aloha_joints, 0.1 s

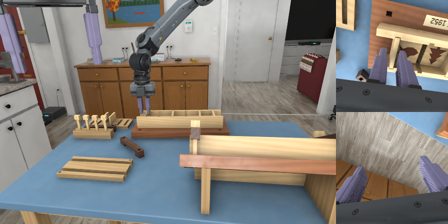R joints 124 -7 -122 117 -44 16 -149, 317 46 1227, 0 0 -100, 0 100 0, 94. L joints -24 69 -98 114 41 -39 32, -130 333 936, -1 1 -100, 54 84 0, 20. Torso joints 765. Base. Camera 680 42 1263, -83 41 -37, 46 89 -5
[-0.416, 1.207, -1.711, 1.987, 0.712, -0.673, 0.565, 0.21, 2.158, -0.127, -2.126, 2.034, -0.770, 0.272, -2.609, 1.00, 0.765, 0.000, 0.000, 0.000]

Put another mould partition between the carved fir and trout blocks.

[-0.485, 1.151, -1.746, 1.996, 0.869, -0.674, 0.441, 0.25, 2.158, -0.126, -2.126, 2.037, -0.771, 0.272, -2.608, 1.00, 0.765, 0.000, 0.000, 0.000]
